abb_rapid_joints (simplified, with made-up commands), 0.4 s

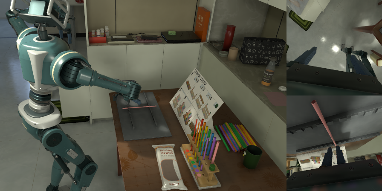R joints 64 29 -103 98 16 -90 -64, 516 -176 824, 65 -40 -65, 52 86 -1, 14. L joints 1 103 9 110 106 -95 21, 353 441 1096, 0 0 -100, 0 -100 0, 110. Torso joints 423. Base. Camera -463 -1267 1766, 58 63 -52, 75 -66 4
T_ROB_R: MoveAbsJ [63.9,28.7,-102.5,98.0,16.0,-90.1,-63.7], v10, fine, tool0;
T_ROB_R: g_MoveTo 13.7;
T_ROB_L: MoveAbsJ [1.4,102.9,9.1,109.7,105.6,-95.3,21.3], v10, fine, tool0;
T_ROB_L: g_MoveTo 110.0;
Set_torso [423.3];
Set_base [0.0,0.0,0.0];

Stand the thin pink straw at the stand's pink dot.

T_ROB_R: MoveAbsJ [63.3,28.4,-102.8,97.0,15.4,-89.0,-63.5], v20, fine, tool0;
Set_base [0.0,-0.1,0.0];
